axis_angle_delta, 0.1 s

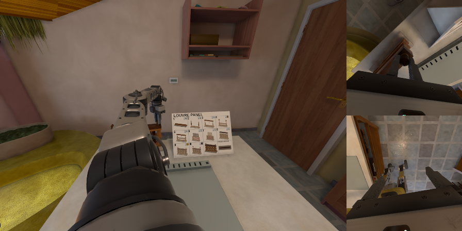R 321 -220 411, 0 0 -100, 0 -100 0, 110. L 196 779 222, 0 0 -100, 42 -91 0, 24. Base. Head 71 25. Camera 70 87 588, 29 86 -42, 95 -32 0

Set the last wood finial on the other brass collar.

right position: 0.0 0.0 0.0
left position: 0.0 0.0 -0.1; rotation: -0.30 0.93 -0.21 0.1; gripper: 1.8
base: 0.0 0.0 0.0
head: -0.1 0.0
